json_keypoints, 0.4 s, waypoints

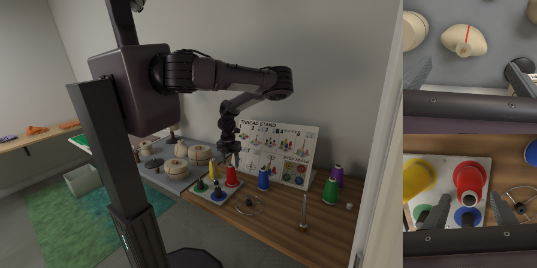R 370 -124 132, 0 1 -100, 15 -99 -1, 60. L 446 423 292, 0 0 -100, 0 100 0, 110. Base. Camera -304 -656 645, 64 67 -37, 68 -72 -14
{"right": {"points": [369.8, -124.5, 251.6, 364.3, -84.4, 131.8, 376.2, -163.1, 131.4]}, "left": {"points": [446.6, 423.0, 411.5, 446.3, 487.9, 291.5, 446.3, 357.9, 291.6]}, "base": [0.0, 0.0, 0.000]}

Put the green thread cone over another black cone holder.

{"right": {"points": [393.1, -192.5, 279.8, 386.6, -150.4, 159.8, 399.5, -235.0, 159.9]}, "left": {"points": [446.6, 422.7, 411.6, 446.5, 487.8, 291.6, 446.5, 357.8, 291.5]}, "base": [-0.5, -0.5, -0.001]}
